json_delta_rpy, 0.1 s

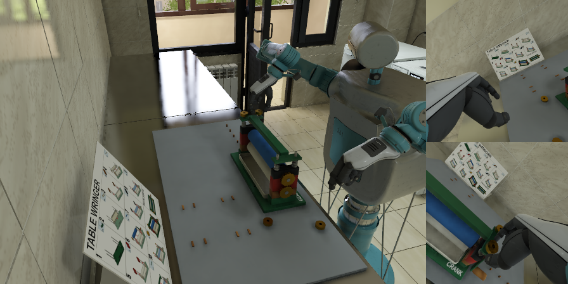R 450 -153 217, 0 -1 -100, 100 0 0, 21, tips 15 22 124, 15 72 126, 6 43 74. L 452 365 249, 17 -21 -96, -97 -20 -13, 23, tips 15 -21 124, 15 -73 125, 6 -44 74. Base. Camera 889 865 713, -21 -84 -50, -97 25 -2

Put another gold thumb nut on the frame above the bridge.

{"right": {"position": {"x": 0.8, "y": -8.6, "z": 4.2}, "grip": 0.23}, "left": {"position": {"x": 6.2, "y": -8.1, "z": -8.8}, "rotation": {"roll": 0.6, "pitch": 0.4, "yaw": -1.5}, "grip": 0.27}}
